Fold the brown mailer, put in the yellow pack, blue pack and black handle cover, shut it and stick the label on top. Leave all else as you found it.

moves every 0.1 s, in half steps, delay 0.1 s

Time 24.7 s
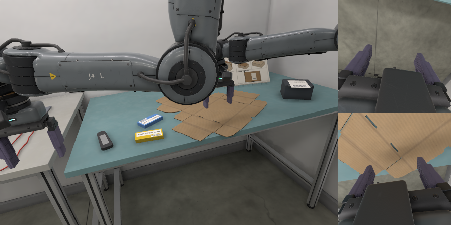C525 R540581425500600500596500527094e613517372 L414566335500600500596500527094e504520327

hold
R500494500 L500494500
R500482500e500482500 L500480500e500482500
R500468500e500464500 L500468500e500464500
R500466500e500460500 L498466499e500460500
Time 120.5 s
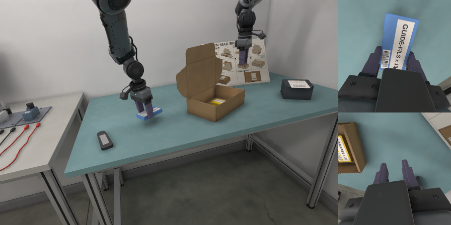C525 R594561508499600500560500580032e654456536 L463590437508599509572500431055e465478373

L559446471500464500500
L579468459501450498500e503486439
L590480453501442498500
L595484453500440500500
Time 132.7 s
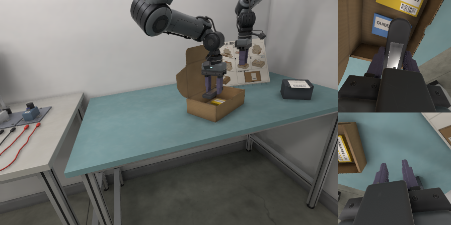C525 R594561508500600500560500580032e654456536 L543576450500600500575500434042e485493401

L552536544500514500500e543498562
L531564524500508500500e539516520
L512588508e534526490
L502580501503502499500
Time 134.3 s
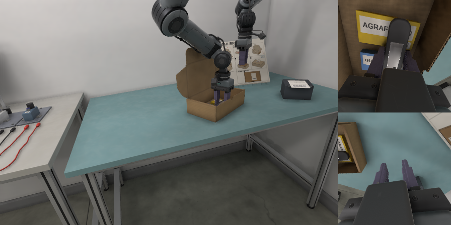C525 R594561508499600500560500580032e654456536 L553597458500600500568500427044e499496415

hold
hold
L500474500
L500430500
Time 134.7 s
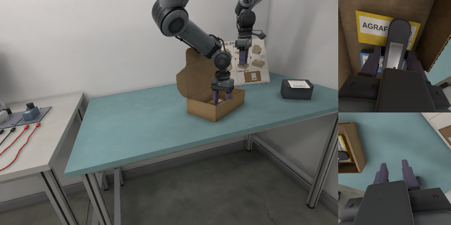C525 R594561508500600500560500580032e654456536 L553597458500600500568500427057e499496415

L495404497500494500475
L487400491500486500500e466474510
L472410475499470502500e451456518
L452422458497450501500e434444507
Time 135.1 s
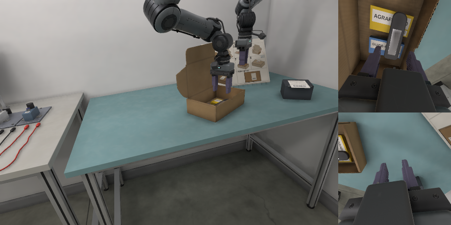C525 R594561508500600500560500580032e654456536 L551576456500600501574500432057e493492414

L441430444498436499500e423436493
L436432439498430499500e419428487
L452448452498444499500e441440489
L478476478497472501500e475470497
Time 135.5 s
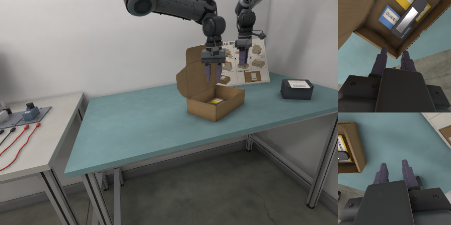C525 R594561508499600500560500580032e654456536 L539561445500600501596500473032e476478414

L496496494e496492503
hold
hold
B496500501
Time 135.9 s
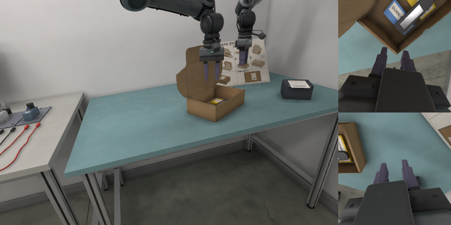C525 R594561508500600500560500580032e654456536 L537559443500600500598500480032e473475413

B487500503
B474500507
B461500511
B450500513
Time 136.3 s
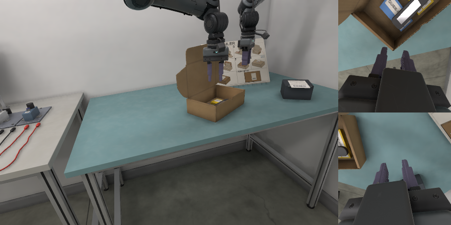C525 R597560503499600500559500581032e657456532 L542559437500600500598500481032e477475408

B443501515
B440501516
B440500516
B444500515
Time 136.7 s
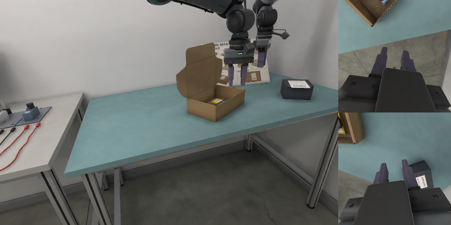C525 R611561485500600500555500583032e668456518 L558559416500600500599500486032e494475385

B450500513
B460500511
B472501508
B485501504
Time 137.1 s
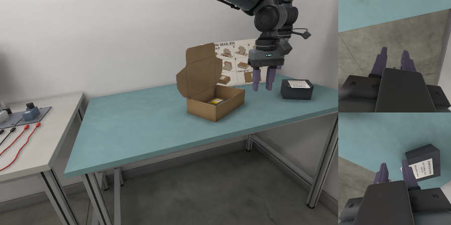C525 R623561470500600500552500585032e679456505 L573559400500600500599500490032e511475365

hold
hold
hold
hold
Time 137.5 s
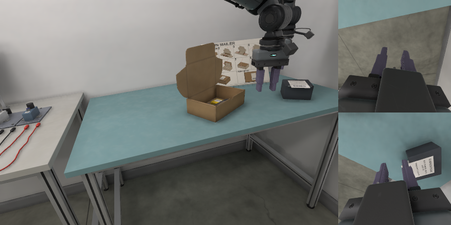C525 R623561469499600500552500586032e681456503 L574559399500600500599500490032e513475362

hold
hold
hold
R500510500e500510500 L500510500e500510500
R500526500e500526500 L500526500e500526500
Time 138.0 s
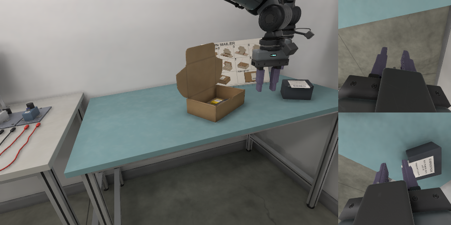C525 R623561469499600500552500586032e681456503 L574560399500600500599500490032e513475362

R501542498e500540500 L501542498e501540498
R500550500e498544499 L500550500e502544496
R500546500e498542499 L500546500e501542498
R500540500e500540500 L500540500e500540500
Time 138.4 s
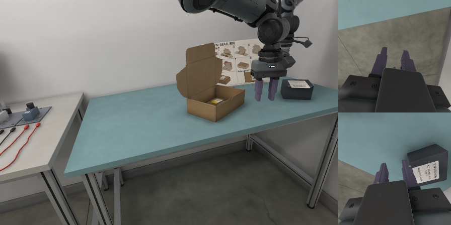C525 R623571469500600500552500586032e680463502 L574569399500600500599500490032e514482362

R500536500e502538501 L500536500e499538502
R499524502e504532502 L500524500e498532504
hold
hold
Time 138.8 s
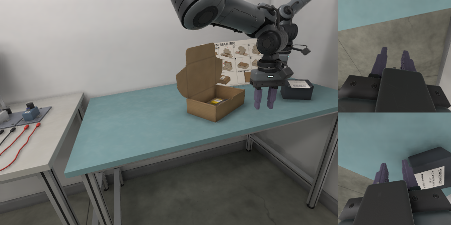C525 R623577469499600500552500586032e681472503 L574576398500600500600500490032e513491362

hold
hold
R501502498
R493494505500494500500 L486498506503502499500e485484495
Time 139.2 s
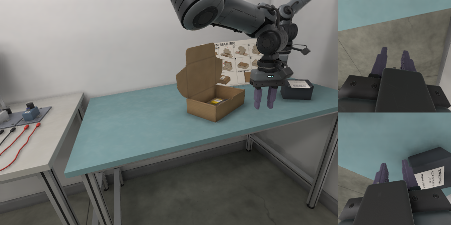C525 R623577469499600500552500586032e681472503 L574576399500600500600500490032e513491362

R469474522499480502500 L450488520512508495500e454452466
R448456537499466502500 L418478531518512491500e440442428
R440452540499462502500 L407474534519512489500e448456403
R446454538499462502500 L410476533520512487500e461466398
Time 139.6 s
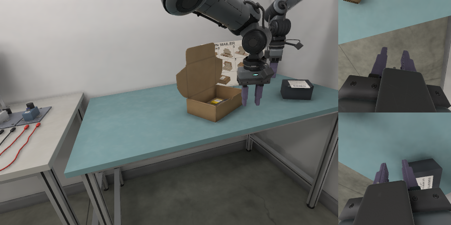C525 R615570475498600499535501594032e678470504 L561572403504600509599497484032e506483355

R447454539499462502500 L412476534521514488500
R444452541499464502500 L410474533521514490500
R444452541499464502500 L412474534521514490500
R445452540499462502500 L411474536521514488500
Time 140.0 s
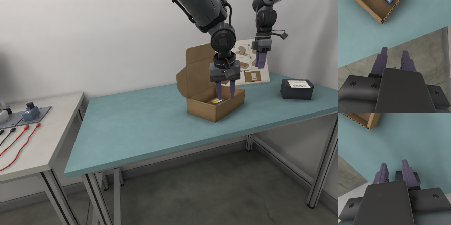C525 R603560484497600498507502600032e671466507 L542567411514596523596492473032e499475335

R446454538499462502500e459470511 L412474534521514488500
R445454540499462502500e454456513 L410474533521512490500
R446452542501462503500e454448511 L412474533521512490500
R445456540499464502500e450458506 L413474535521514490500
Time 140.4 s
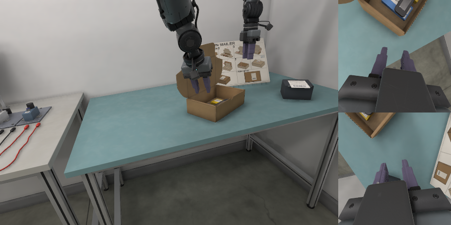C525 R591549492496600496478503597032e663459509 L522561419525590535592489462032e497470326

R441466538499464502500e447462503 L416478539521516488500
R438476536499464502500e445470499 L425480548524518487500
R433488536499464502500e436482495 L439486561529524486500
R432500533498466504500 L455496574535530484500
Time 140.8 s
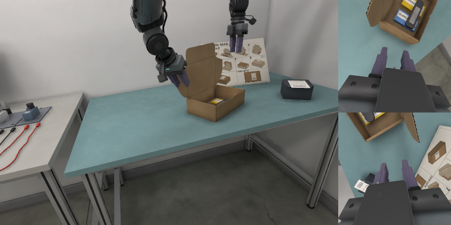C525 R578542501496600494451503587032e651450510 L504556428539580546584489447032e496468329

R435504532500468504500 L468502578537532485500e513516605
R441508529501470503500 L478504576534530486500e522508618
R462504517499482502500 L485500548522518491500e518504580
R486500506 L492498516
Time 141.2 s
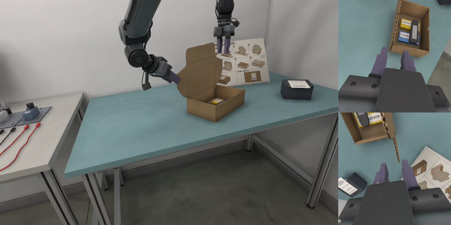C525 R564543507496600492432503574032e637450507 L498556445559561553569496428032e499471351

hold
L500502496500500500500
R500500500
hold
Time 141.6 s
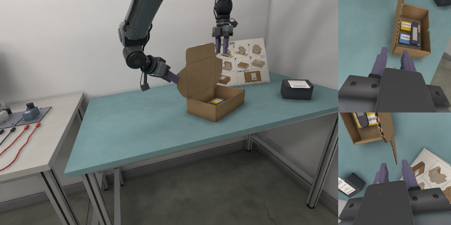C525 R564543507496600492432503573032e635450507 L497556445560560553568497427032e500471355

R500504500 L502502501
R500522500 L513512511
R496542498498498499500 L526526524
R497554496 L533532528498498499500
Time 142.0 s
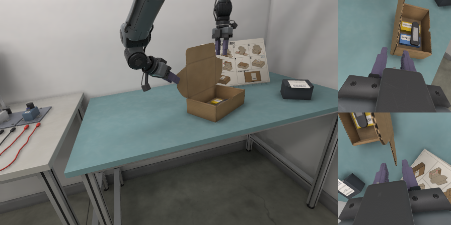C525 R563547507496600492432503573032e635451507 L499558447560560553568497427032e501472356

R495550497 L531532527
R498532499 L518520518
hold
hold
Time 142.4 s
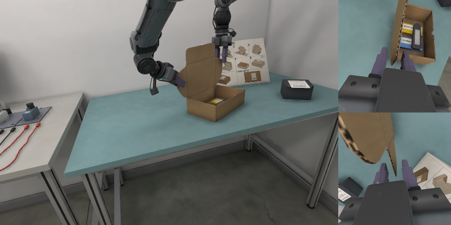C525 R563555507496600491431504573032e632456505 L505563451560560553569496427032e504476360

R500500500500500500468 L500500500500500500468
hold
L500500500
hold
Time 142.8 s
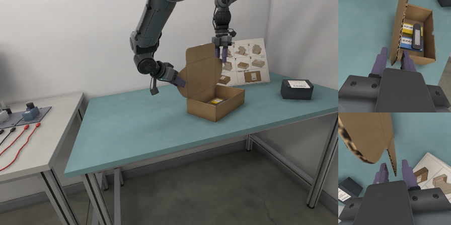C525 R563555507496600491431504573032e632456505 L505563451559560553569496427032e504476361

hold
hold
hold
hold
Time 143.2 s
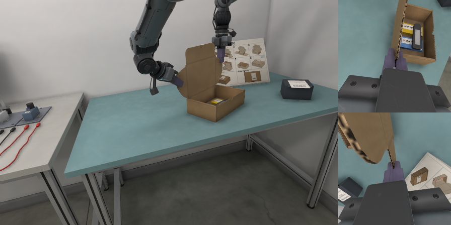C525 R563555507496600491431503573002e632456505 L505563451559560553569496427006e504476361

hold
hold
hold
R500500500
R497500501
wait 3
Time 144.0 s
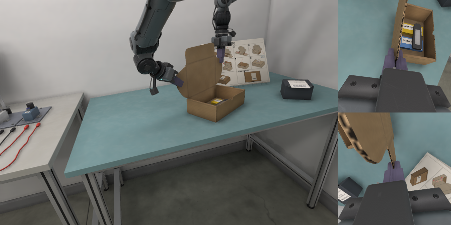C525 R562555507496600491431504572002e632456505 L504563451559560553569496428006e504476360

R507500490504520502500 L511502492504482502500
R517500479507542504500 L519502485504460504500
R519502467503558504500e538506510 L528502480503440504500
R517502466500570500500 L529502486502428501500e508542366
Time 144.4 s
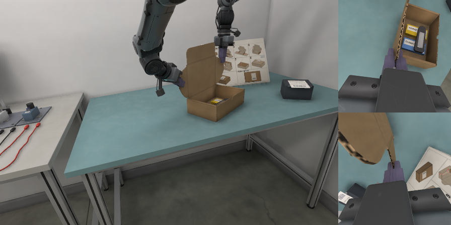C525 R565555505492600496448500585002e636457506 L507563449546561565582500443006e502479347

R509500464498578499500 L531502491502422501500
R503500463498582499500 L534500495502418501500
R498500463498582499500 L535500502503416499500
R494500463498582499500 L535500506503418499500e544564497
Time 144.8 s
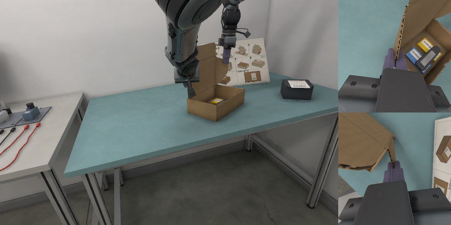C525 R567555497491600501506499600002e641460507 L513563447500561580600501500006e506489324

R488502465500578500500 L532500512504422500500e550568529
R486502466501574503500 L530500512504424502500e557572557
R489504468503564508500 L530504508507434504500e558562578
R492506471506554510500 L529508505511444505500e556548595
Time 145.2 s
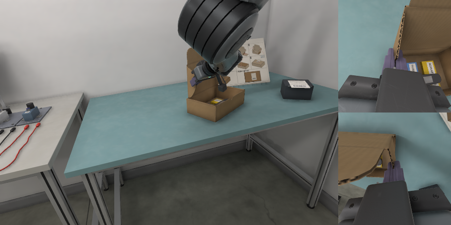C525 R565555490492599507560499580002e637465505 L519563449455558568584500555006e516503328

R498512472513542515500 L525512499517458511500
R512518472520520523500 L523518489523478520500
R522526469526504529500e538522503 L522522482529492528500
R527534469533498532500e540528500 L521528479533498532500e575548510
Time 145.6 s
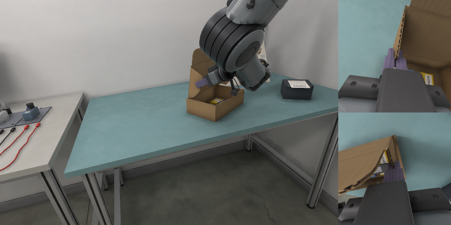C525 R566559484480595522577501563002e639469504 L524566448434542562568498574006e527511345

R526534470531498531500e538532496 L521528481533500532500e590554493
R521532475526498524500 L518526482526502529500e584544493
R515528483523496520500 L513522487522504524500e577534498
R514524489522490513500 L508518488515510523500e556522494
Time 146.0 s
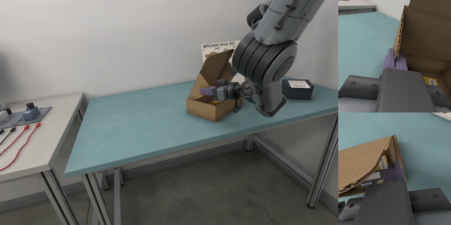C525 R571566478461581543576503565002e646475504 L527572444428512568569497573006e544521346

R518520495522482504518 L506516487508518524500e529512487
R510512503515484501500 L502510492503516517500e511506487
R503504504 L500504496e503502495
Le500502500
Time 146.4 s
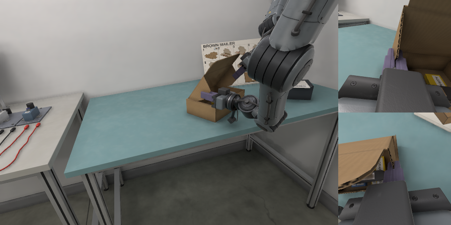C525 R573569478452573549569497572002e637467504 L527574442434498575575503566006e551524344

hold
hold
hold
Re523514503
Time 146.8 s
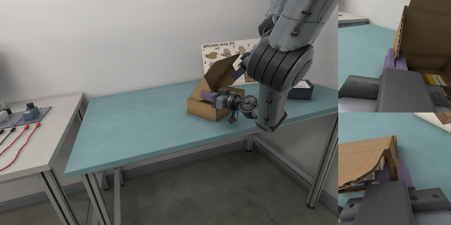C525 R574569478453573549570497572020e637467505 L527574442434498575575503566006e551524344

Re542528501
R503502499e545530500
Re539528497
Re540528495
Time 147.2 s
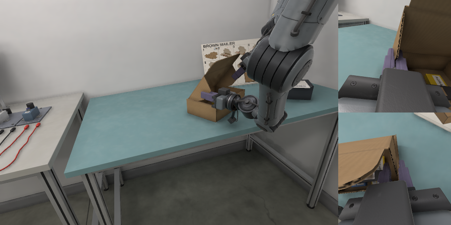C525 R574569478453573549570497572020e644471505 L528574442434498575575503566006e551524344

Re539530493
Re536530491
Re535530488
Re534532486
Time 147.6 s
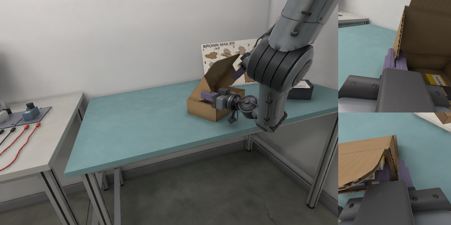C525 R574569478453573549570497572020e654479503 L527574442434498575575503566006e551524344

Re533534483
Re532536480
R503496499500500500540e531530482
R518470482502496496540e514502498
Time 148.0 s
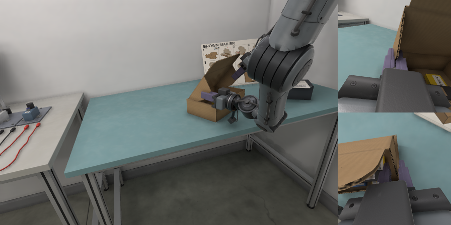C525 R574569478453574549570497572020e662486499 L527574442434498575575503566006e551524344

R534440463505490494540e490466520
R535428461511476483540
R528430465515462470540
R522436469520456465540
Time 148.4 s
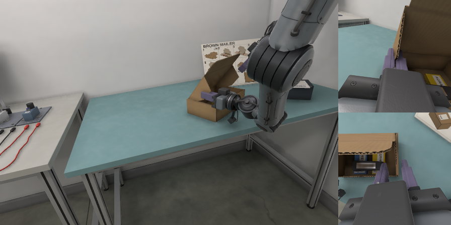C525 R580556471454575547558486580038e664483501 L528574442434498575575503566006e551524344

R520442474520454465539e566550457
R508444479518456469500e549558451
R488452488520456470500e522564446
R464456500521454470500e491568446
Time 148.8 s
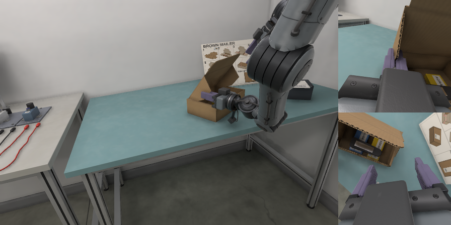C525 R583544465459581543522463590084e679493492 L528574442434498575575503566006e551524344

R449458504521450470500e467570446
R433456509522442469500e441570444
R423454511526438466500e419562447
R419454511526438466500e407548454
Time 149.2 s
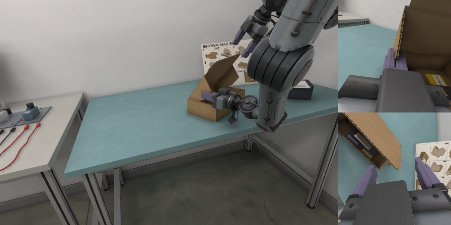C525 R570534466461584539475450583084e673509479 L528574442434498575575503566006e551524344

R418472513523448471500
R419510511514468485500
R445540499505486494500
R496552476
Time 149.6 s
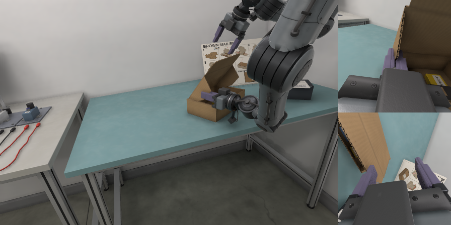C525 R553532468464585538442447562084e654517469 L528574442434498575575503566006e551524344

R528552465
R530550470
R521552481
R510554489
